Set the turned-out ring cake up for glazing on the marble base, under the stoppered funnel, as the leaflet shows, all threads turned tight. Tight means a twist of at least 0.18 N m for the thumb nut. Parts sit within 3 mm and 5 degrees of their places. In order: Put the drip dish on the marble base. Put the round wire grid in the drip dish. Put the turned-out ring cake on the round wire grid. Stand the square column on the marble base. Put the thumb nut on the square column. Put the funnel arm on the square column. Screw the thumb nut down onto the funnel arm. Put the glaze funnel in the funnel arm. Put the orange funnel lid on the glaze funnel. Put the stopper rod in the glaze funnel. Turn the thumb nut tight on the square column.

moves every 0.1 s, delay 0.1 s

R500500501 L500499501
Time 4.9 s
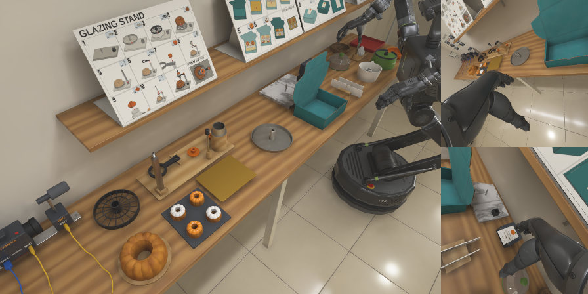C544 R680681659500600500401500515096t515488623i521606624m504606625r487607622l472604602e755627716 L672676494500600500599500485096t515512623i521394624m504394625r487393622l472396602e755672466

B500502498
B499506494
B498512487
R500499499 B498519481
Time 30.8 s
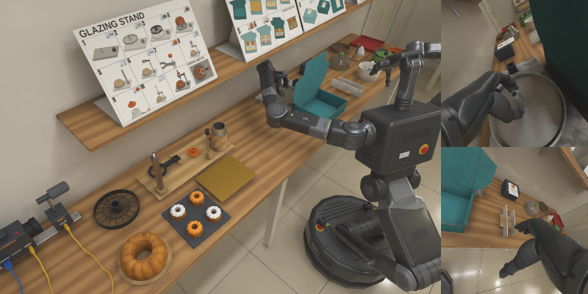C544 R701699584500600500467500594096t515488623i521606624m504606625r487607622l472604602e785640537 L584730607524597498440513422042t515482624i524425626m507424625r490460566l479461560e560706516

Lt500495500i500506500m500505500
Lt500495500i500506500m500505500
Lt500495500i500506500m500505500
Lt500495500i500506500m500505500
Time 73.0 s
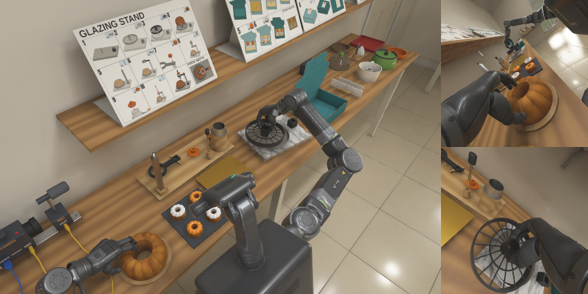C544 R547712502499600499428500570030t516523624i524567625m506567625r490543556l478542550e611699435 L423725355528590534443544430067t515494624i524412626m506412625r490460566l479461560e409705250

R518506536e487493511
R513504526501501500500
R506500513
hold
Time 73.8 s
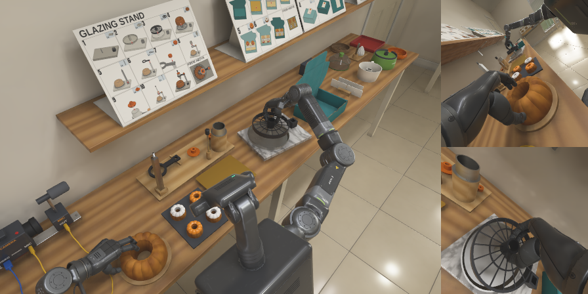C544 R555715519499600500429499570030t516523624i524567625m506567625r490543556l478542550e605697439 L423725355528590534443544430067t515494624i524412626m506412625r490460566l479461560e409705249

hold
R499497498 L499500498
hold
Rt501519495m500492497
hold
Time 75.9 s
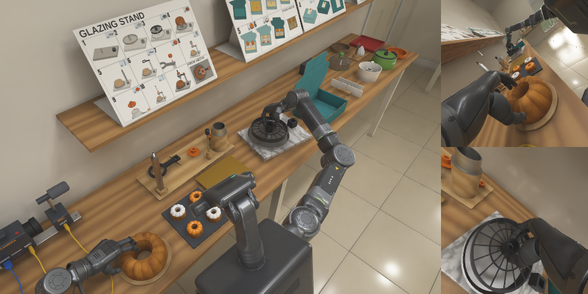C544 R554723519499600499429500570030t516523624i524567625m506567625r490543556l478542550e606699439 L422725354528590534443544430067t515494624i524412626m506412625r490460566l479461560e409705249

R501504499
R501504499
R500504499
R500505499
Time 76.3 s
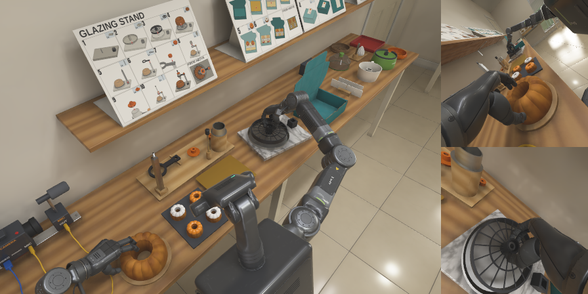C544 R555725519499600499429500571030t516523624i524567625m506567625r490543556l478542550e607700438 L422725354528590534443544430067t515494624i524412626m506412625r490460566l479461560e409705249

R500505499
R500504499
R500504499
R500504499
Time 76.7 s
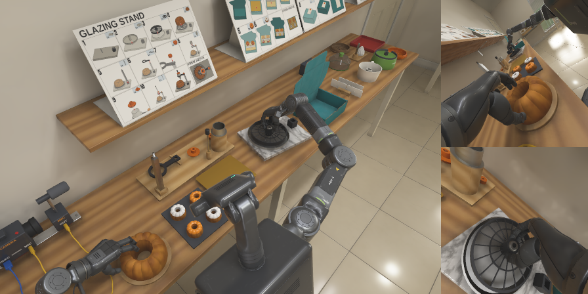C544 R554728519499600499429500571030t516522624i524567625m506567625r490543556l478542550e607700438 L422725354528590534443544430067t515494624i524412626m506412625r490460566l479461560e409705249

R500505499
R500505499
R500505499
R500504499
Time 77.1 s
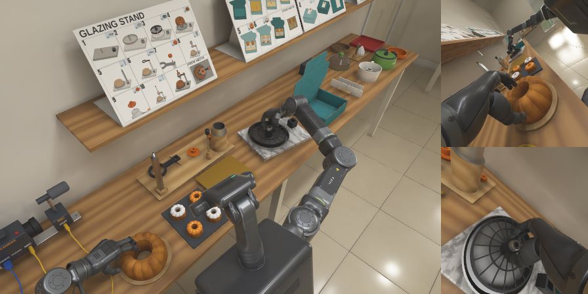C544 R554730519499600499429500570030t516522624i524567625m506567625r490543556l478542550e608701438 L422725354528590534443544430067t515494624i524412626m506412625r490460566l479461560e409705249

hold
hold
Rt501512498i499493499m500495499 L500499499500501500500
R501500499t500503500i500498500m500499500
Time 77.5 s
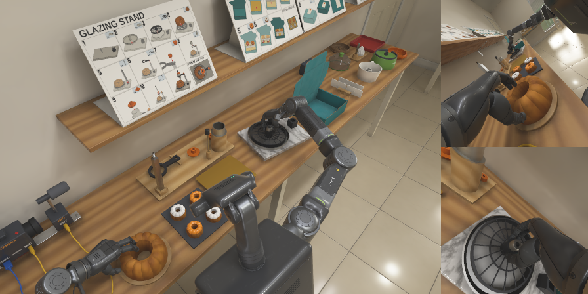C544 R554731519499600499429500571030t516522624i524567625m506567625r490543556l478542550e608701437 L422725354528590534443544430067t515494624i524412626m506412625r490460566l479461560e409705249

R501499499t500499500i500501500m500501500
R501497499t500499500i500502500m500501500
R501489499t500499500i500502500m500502500
R499478498500499500500t500498500i500502500m500502500
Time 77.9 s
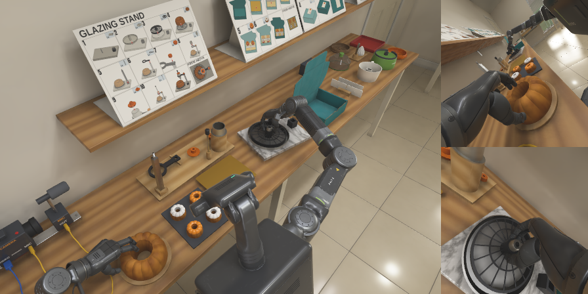C544 R554731519499600499429500570034t515520624i525569626m506569625r490543556l478542550e608701437 L422725354528590533442544431067t515494624i524412626m506412625r490460566l479461560e409705250

R493471491500497500500t500494500i500508500m500508500r500499502l500499501 L500499499
R484471482501493501500t500489500i499513500m500513500r500500504l501498505
R473478471502489502500t500486500i499516500m500516500r500499504l500499504
R465484462503486503500t500491500l501498504
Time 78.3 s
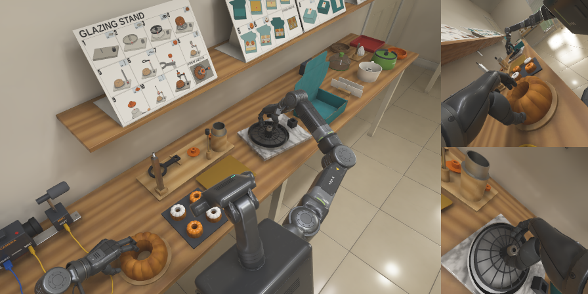C544 R551721515498600500425499566053t515512625i524580626m506580625r490543559l478540554e607699438 L422725354528590534442544431067t515494624i524412626m506412625r490460566l479461560e409705250

R461490455502484503500r500497504l501499504
R461492454502484504500i500502500r500498504l501499504
R461494454502484504500r500499504
R461494453502484505500
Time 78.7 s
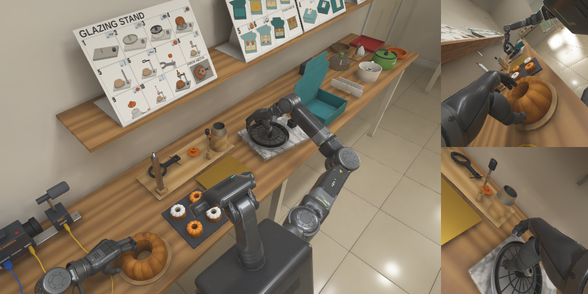C544 R536717499494600503413493549068t515505625i524588626m506588625r490540564l479539558e610700436 L422725354528590534442544431067t515494624i524412626m506412625r490460566l479461560e409705250

R462495452501484504500r500500502l500500501
R463494452501484505500
R462495452501483505500e498497503
R463496452500484505500e495497505
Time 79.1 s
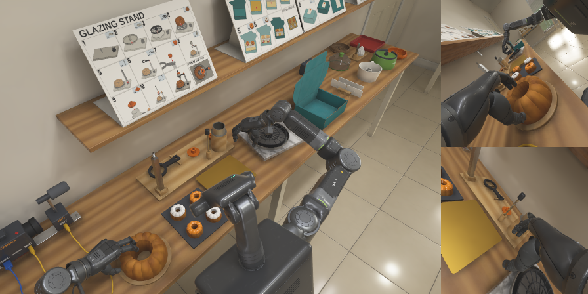C544 R521715480488599503405487529068t515505625i524588626m506588625r490540566l479539560e611701435 L422725354528590534442544431067t515494624i524412626m506412625r490460566l479461560e409705250

R464496453500485504500e492496507
R464497452500485504500e490497508
R463496452501484505500
R464497451500484505500
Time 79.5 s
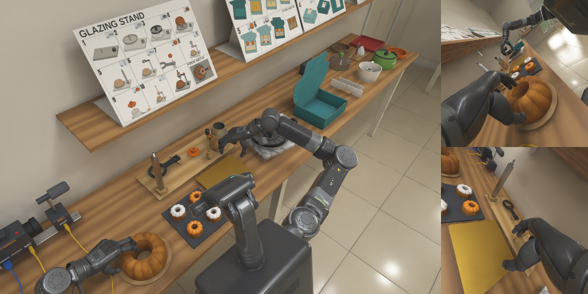C544 R506714462482598501402482509068t515505625i524588626m506588625r490540566l479539560e608699437 L422725354528590533442544431067t515494624i524412626m506412625r490460566l479461560e409706250

R465498451499484505500
R465499453499484505500
R465499453499483505500
R464500453499482505500e472494515
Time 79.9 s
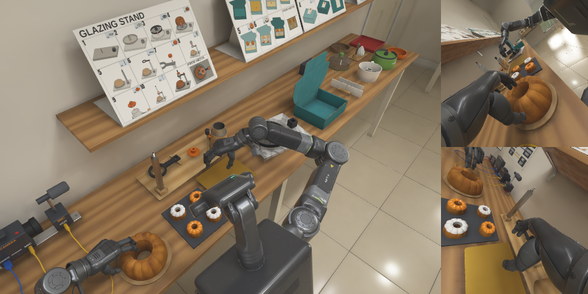C544 R492714443476597496404476488068t515505625i524588626m506588625r490540566l479539560e601698442 L422725354528590534442544431067t515494624i524412626m506412625r490460566l479461560e409706250

R464501452499482505500
R465502453499483505500
R465504453498483505500
R464504453498483505500
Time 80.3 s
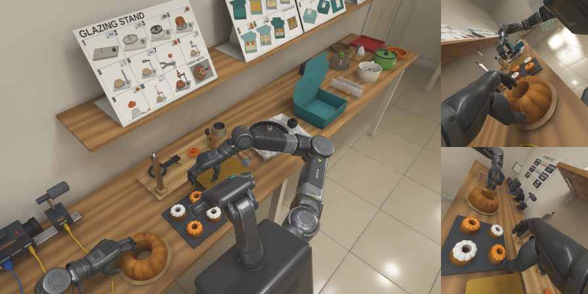C544 R478715424472595489411470466068t515505625i524588626m506588625r490540566l479539560e589697448 L422725354528590534442544431067t515494624i524412626m506412625r490460566l479461560e409705250

R464506454498484505500e454501512
R465506454498484505500e452502510
R465507454497485504500e449504507
R464508454497485504500e444507504
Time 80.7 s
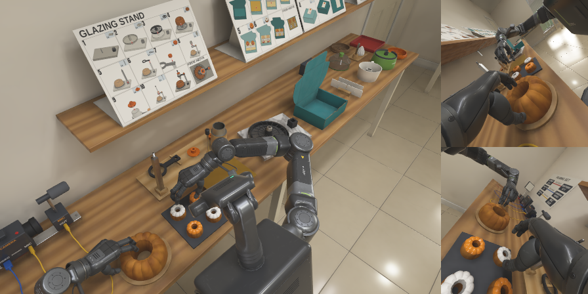C544 R464717406470593479422464448068t515505625i524588626m506588625r490540566l479539560e571697453 L422725354528590534442544431067t515494624i524412626m506412625r490460566l479461560e409706250

R464510455497486504500
R465512454497487503500
R467511458498489503500
R469510461498490503500e452510491
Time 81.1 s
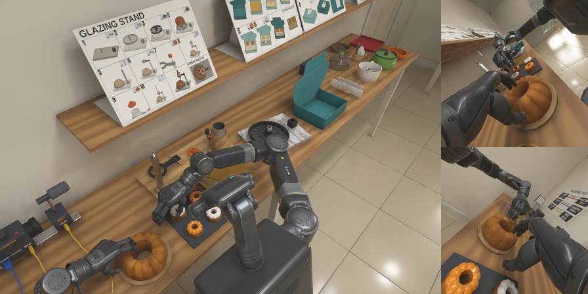C544 R450722388472591470435459436068t515505625i524588626m506588625r490540566l479539560e549701453 L422725354528590534442544431067t515494624i524412626m506412625r490460566l479461560e409706250

R476508469498493503500
R483507477499495502500
R492503488
hold
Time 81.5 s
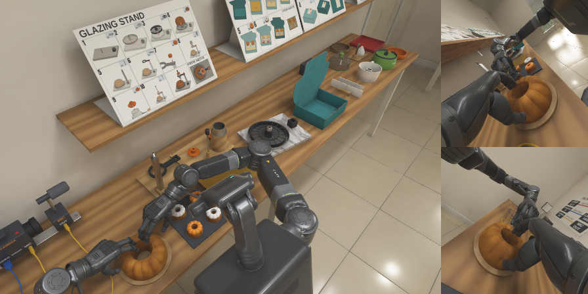C544 R441725376473590466442456431068t515505625i524588626m506588625r490540566l479539560e533704449 L422725354528590534442544431067t515494624i524412626m506412625r490460566l479461560e409705250

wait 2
R501499500
hold
R502500501
hold
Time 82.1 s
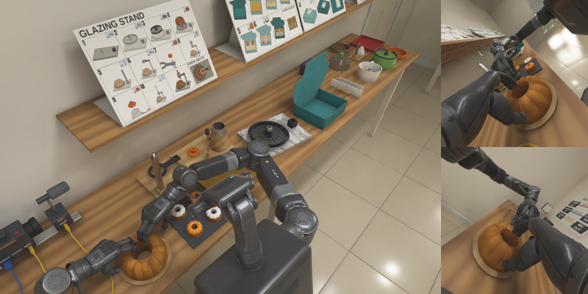C544 R440725376472590466442456431068t515505625i524588626m506588625r490540566l479539560e532704449 L422725354528590534442544431067t515494624i524412626m506412625r490460566l479461560e409705250

hold
hold
hold
R501501500 L501501500
R501503500500499500500 L502503500
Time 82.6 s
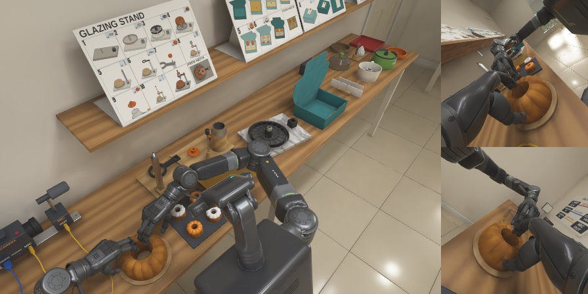C544 R441726376472590466442456431068t515505625i524588626m506588625r490540566l479539560e532705449 L422725354528590534442544431067t515494624i524412626m506412625r490460566l479461560e409705250

R501505500 L502505500
R501505500 L502506500
R501505500 L502506500
R501505500 L502505500
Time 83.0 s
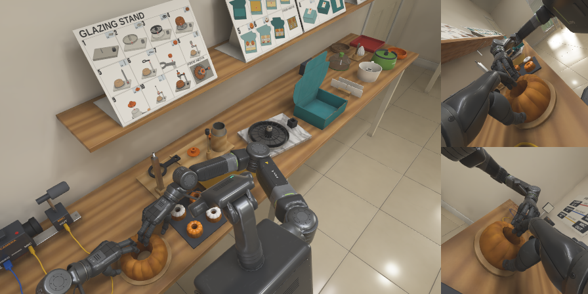C544 R440728376473590466443456431068t515505625i524588626m506588625r490540566l479539560e532706449 L422727354528590534442544431067t515494624i524412626m506412625r490460566l479461560e409705249

R502505500 L502505500
R502505500 L501505500
R502505500 L501505500
R501505500 L501505500
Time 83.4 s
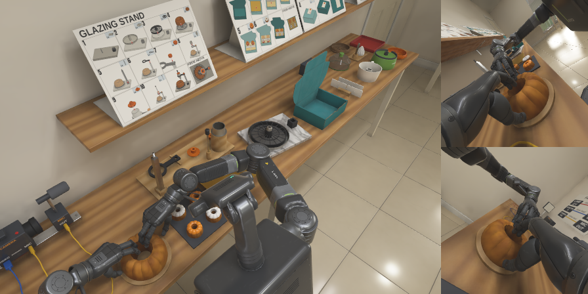C544 R441730376472590466443456431068t515505625i524588626m506588625r490540566l479539560e532708449 L422730354528590534442544431067t515494624i524412626m506412625r490460566l479461560e410706249

R501505500 L501505500
R501505500 L502505500
R501505500 L501505500
R501505500 L501505500
